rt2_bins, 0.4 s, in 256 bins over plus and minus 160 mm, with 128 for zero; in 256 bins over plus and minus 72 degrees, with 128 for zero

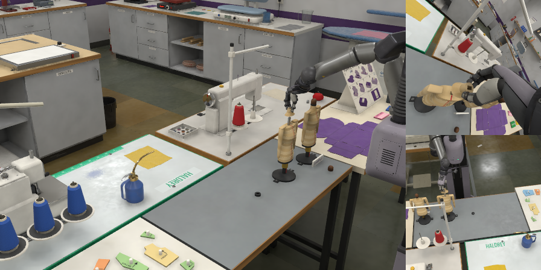R 533 -121 1102, 0 0 -100, 87 -50 0, 18, tips 13 23 104, 20 54 105, 5 54 105, -8 37 46. Base. Camera -314 1421 1795, 59 -68 -43, -75 -66 0

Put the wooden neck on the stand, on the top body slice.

0 129 127 120 126 128 125 245 128 128 128 128 128 128 128 128 128 128 128 128 128 128 128
